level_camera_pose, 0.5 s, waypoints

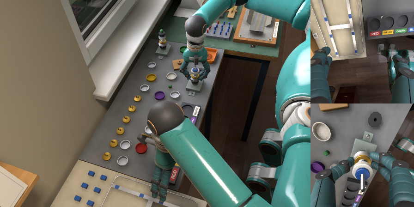R 80 774 773, 0 100 0, 100 0 0, 30, tips 0 -24 145, 12 23 146, -12 23 146. L -24 659 311, 0 100 0, 50 0 86, 126, tips 0 75 145, 12 -74 147, -12 -74 147. Base. Camera 834, -8 77 64, 99 11 0
R520693443500600500600500500030t500500500i500500500m500500500 L494665328500600500550500586126t500500500i500500500m500500500 B500500500

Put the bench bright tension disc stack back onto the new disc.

R520694443500600500600500501016t500502500i500498500m500499500
